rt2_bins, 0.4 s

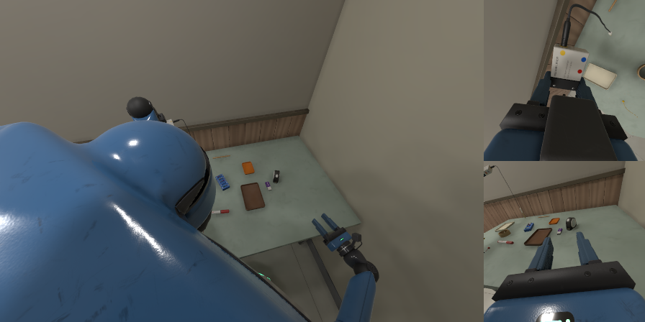R 532 23 151, 28 96 -9, 96 -28 -1, 47. L 214 771 404, 24 53 -81, -17 -80 -57, 49. Base. Camera 83 58 885, 44 48 -76, 74 -67 0

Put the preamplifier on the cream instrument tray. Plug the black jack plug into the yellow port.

0 128 128 128 128 128 128 129 128 128 128 128 128 128 148 128 128 128
